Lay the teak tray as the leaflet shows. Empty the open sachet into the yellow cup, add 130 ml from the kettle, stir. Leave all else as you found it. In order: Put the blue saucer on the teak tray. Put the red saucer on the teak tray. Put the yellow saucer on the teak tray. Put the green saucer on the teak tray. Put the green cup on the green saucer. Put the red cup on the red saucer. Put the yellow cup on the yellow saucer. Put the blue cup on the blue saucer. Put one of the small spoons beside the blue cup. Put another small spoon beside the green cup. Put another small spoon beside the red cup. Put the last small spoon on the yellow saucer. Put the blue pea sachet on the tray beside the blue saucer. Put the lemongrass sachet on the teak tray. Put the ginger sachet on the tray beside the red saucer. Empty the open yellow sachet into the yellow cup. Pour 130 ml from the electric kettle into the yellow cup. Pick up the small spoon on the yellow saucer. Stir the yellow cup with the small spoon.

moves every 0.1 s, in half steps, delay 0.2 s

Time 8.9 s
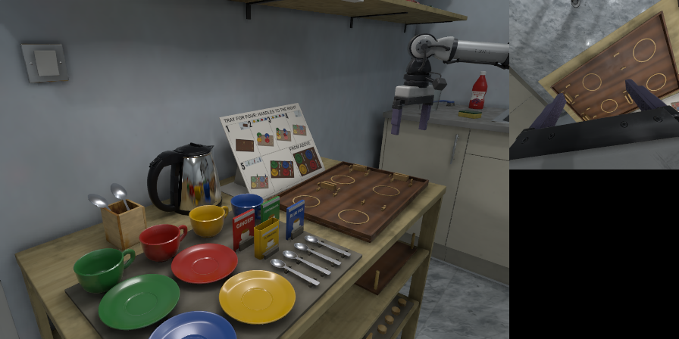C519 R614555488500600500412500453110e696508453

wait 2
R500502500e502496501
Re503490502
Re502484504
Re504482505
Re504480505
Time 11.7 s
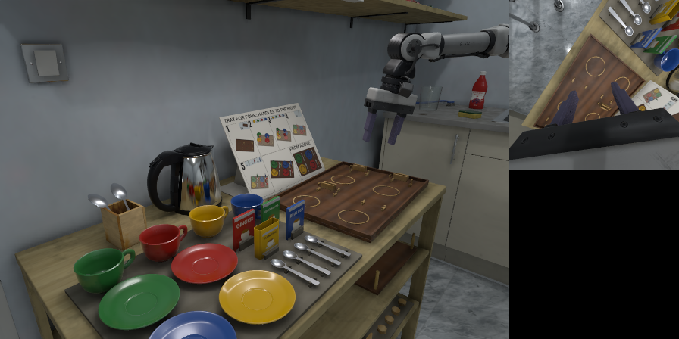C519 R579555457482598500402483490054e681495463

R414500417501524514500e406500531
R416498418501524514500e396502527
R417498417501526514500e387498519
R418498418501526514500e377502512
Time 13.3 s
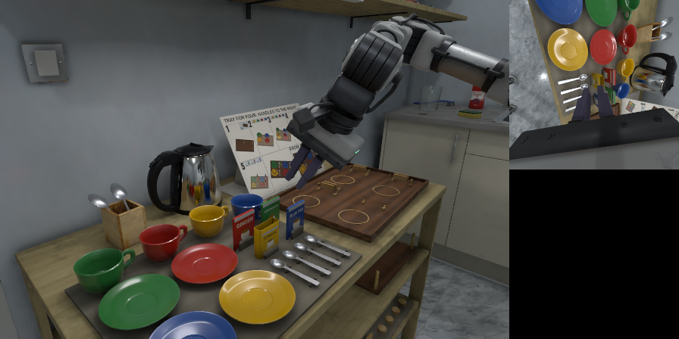C519 R516554386460586531429450549014e584493450

R441498403507526511500
R441502403506524510500
R443514404507524508500
R445528408508524510500
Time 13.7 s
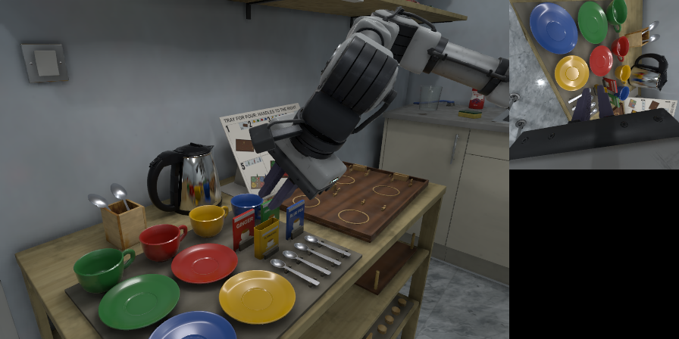C519 R504553366461582543443442558014e566492425

R451548413508522510500
R457566424507520508500
R463584437506518506500
R470598448505516503500
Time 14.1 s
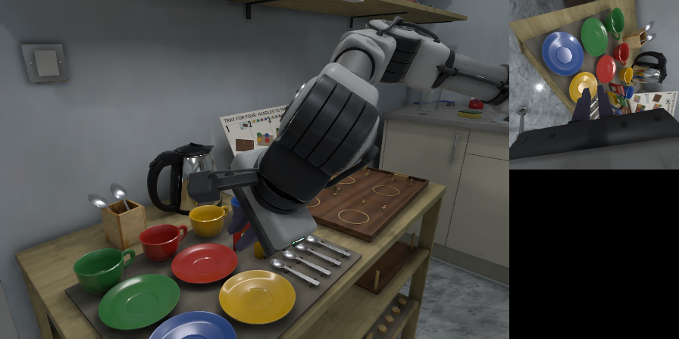C519 R493560348464577553457436563014e556499399

R477606456505512503500
R481610461504510505500
R482606464504510505500
R484598468503510502500
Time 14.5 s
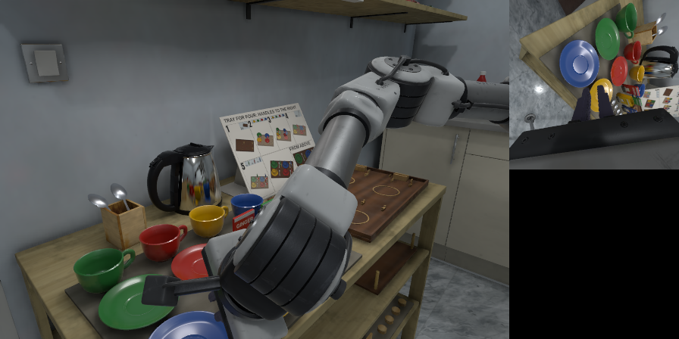C519 R488579337469573561466432565014e552513378

R488576477503508502500
R490552485502504501500
R494526494
R498510499
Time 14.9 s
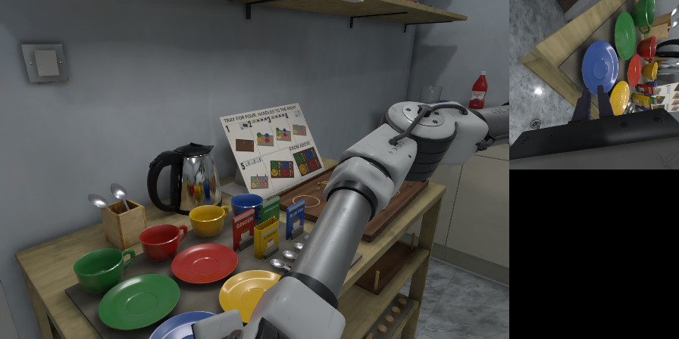C519 R485597331471571565472429565014e555528362

hold
hold
hold
hold
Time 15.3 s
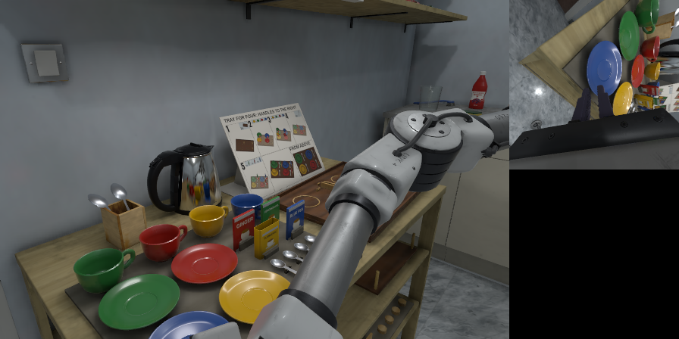C519 R485599330471571565472429565014e556530359

hold
R494516506
R487534514
R486542520
R486538520
R490530517
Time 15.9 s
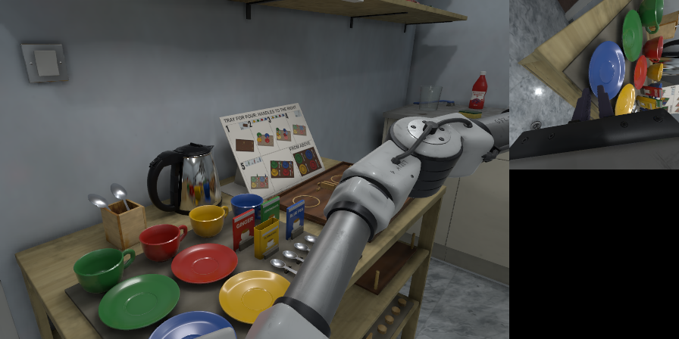C519 R483603332472571565472429565014e556533359

R491522516
R495512509
hold
hold
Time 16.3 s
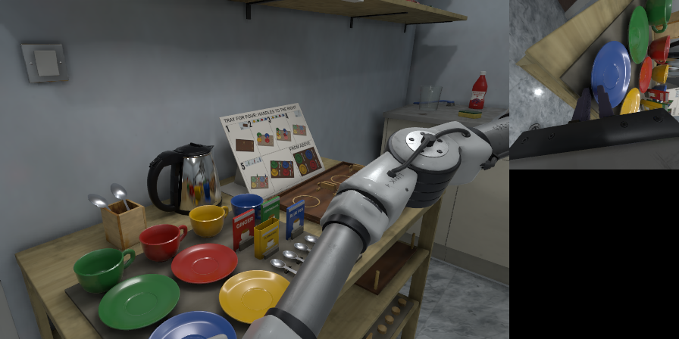C519 R481609336471571565472429565014e557536359

R500502500500500500486
hold
hold
hold
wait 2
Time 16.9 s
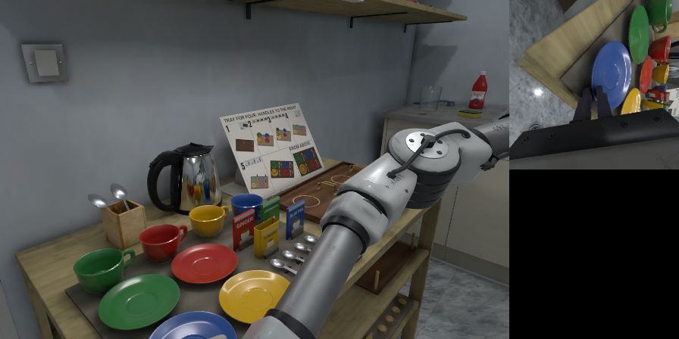C519 R481609336471571565472429565005e557537359

hold
hold
hold
hold
R504484493
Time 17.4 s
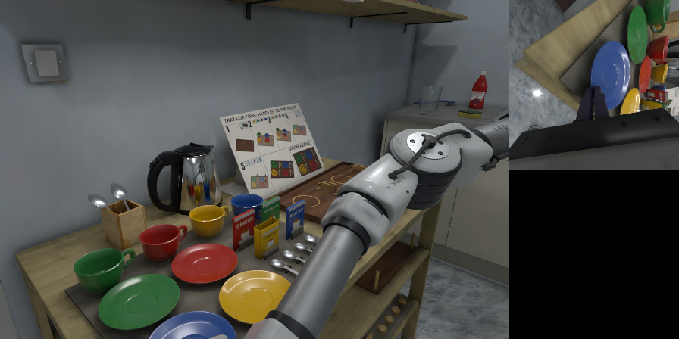C519 R481608336471570566473428564004e557537359

R505464487
R508442482
R513430486
R517416503498502499500
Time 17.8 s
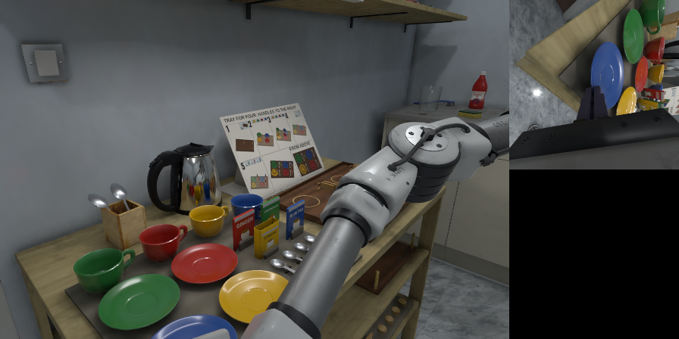C519 R482604334471570565472428564003e556535360

R520406521500504500500
R525400540502506501500
R530398552502506501500
R532402568502508501500e500408576
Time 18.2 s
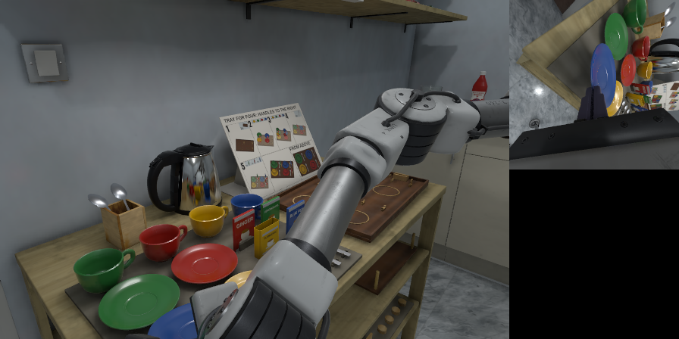C519 R485587336472571564472430566002e554524367

R538414578501508498500e508408581
R544432591501508498500
R551450599501510498500
R554468606503510499500
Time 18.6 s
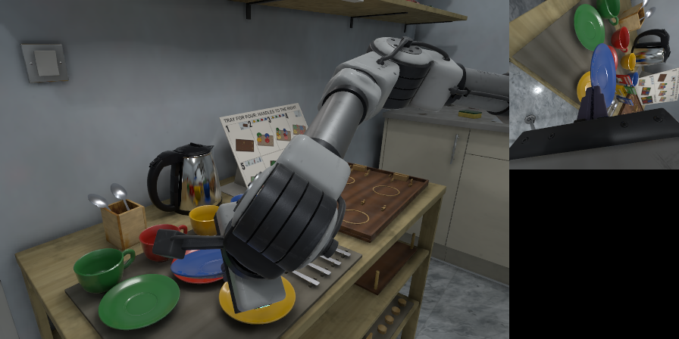C519 R492569349475571566475430567002e553506383

R555482608503510499500
R554494610503510499500
R554498610502510501500
R556500609502510501500
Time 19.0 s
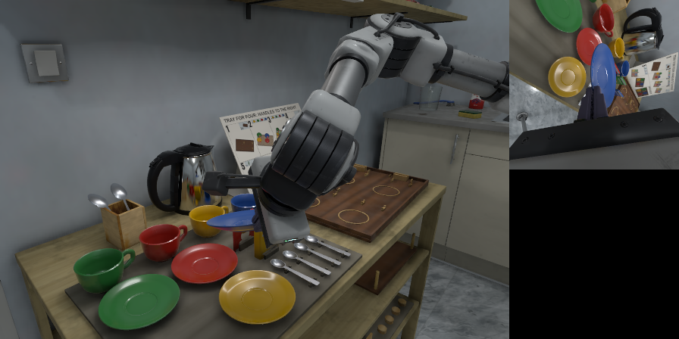C519 R503563370479571567479430568002e557496404

R556500609500510500500
R554498610501508498500e552486593
R554498610501508498500e558490592
R556500609503510499500
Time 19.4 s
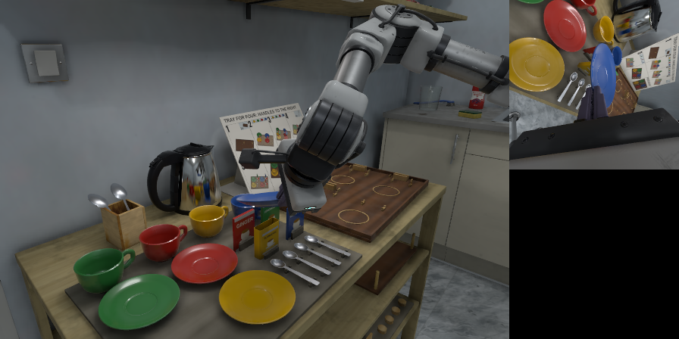C519 R514563392483571568484430569002e566491423

R555500608502510501500
R556498607502510501500
R556500607501508498500
R555500608501508498500e582496569
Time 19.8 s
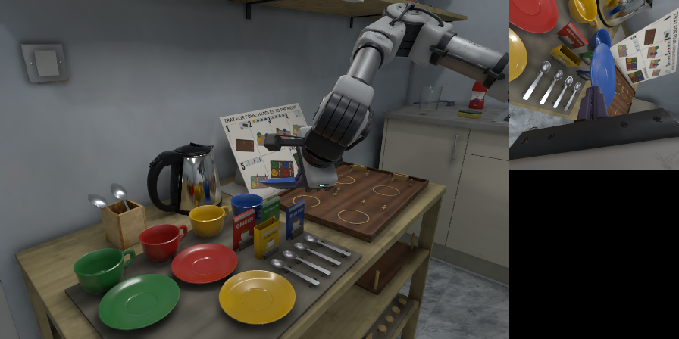C519 R525563415487571569488430570002e579488441

R555500608500508500500e588504568
R555500608500510500500e592522572
R556498607503510499500e594518562
R556498607503510499500
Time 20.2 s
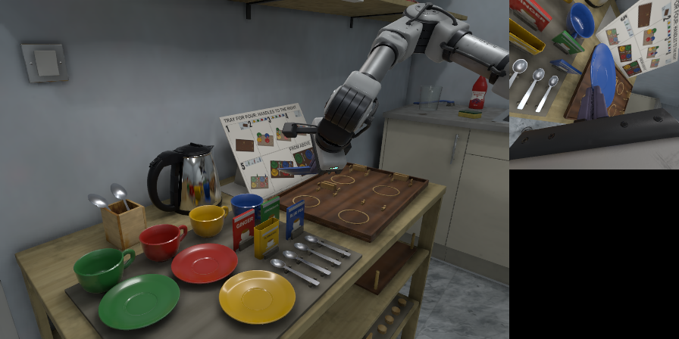C519 R537563437491571569492430571002e596486455

R556498607503508499500e600510542
R555498608500508500500e603524542
R555500608500508500500e601520533
R555500608502508501500
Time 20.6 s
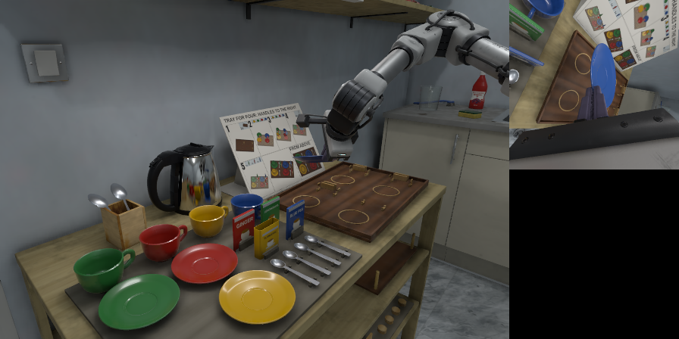C519 R548563458496571570496430571002e616489466

R554500606502508501500e593514515
R554504606502510501500e592532517
R554512606500510500500e579536511
R553526603501508498500e567524504
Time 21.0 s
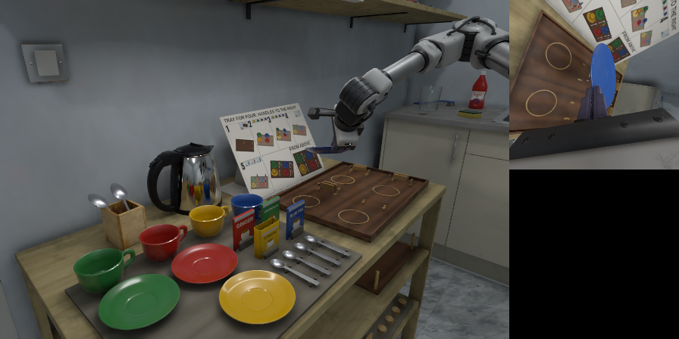C519 R559563480499571570500430571002e636492472

R552540598503508499500
R547556590503508499500
R542570583502508501500
R537578572500506500500
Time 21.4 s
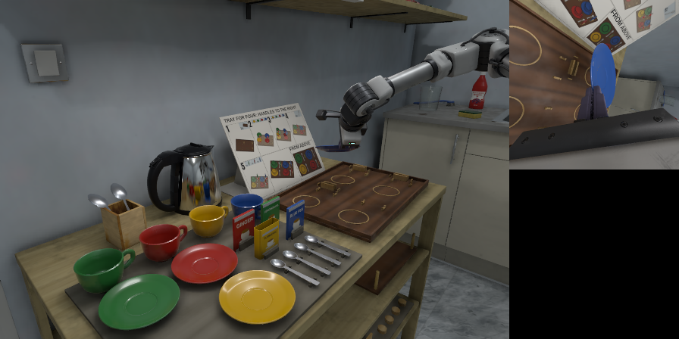C519 R570570501504571570504430571002e651498473

R530580559500506500500
R522564541e497524505
R513544526502504501500e494510503
R505520512e495502501
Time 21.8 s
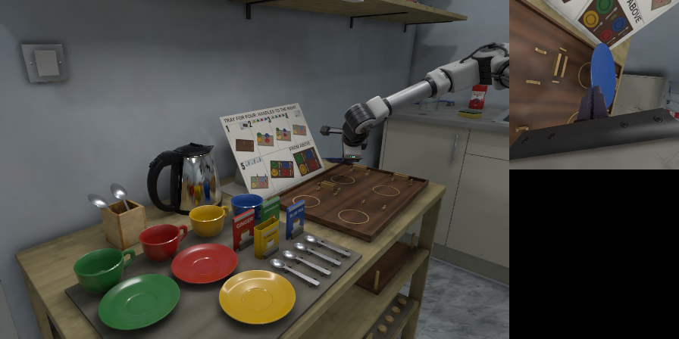C519 R577586515507571570507430571002e656507475

hold
hold
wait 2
R500500500
hold
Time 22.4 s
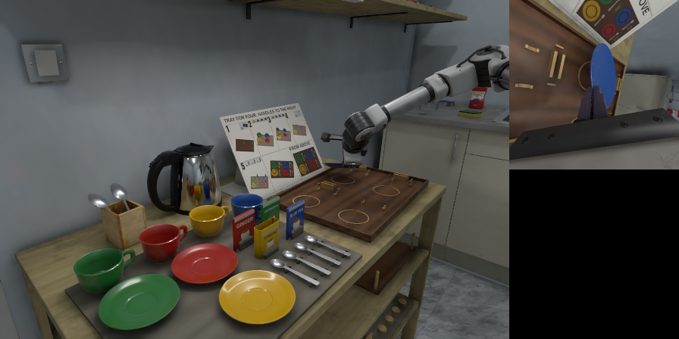C519 R578590518508571570508430571002e655509475

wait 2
R502512501
R505528503
R508546507
R508550507
R505544503
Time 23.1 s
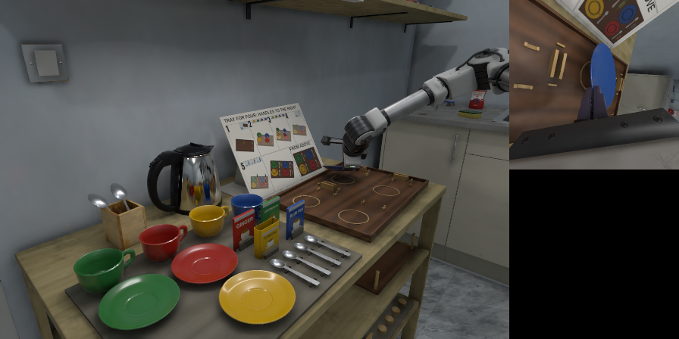C519 R579594518508571570508430571002e655510476

R503534499
R502532497
R501534498
R501532498
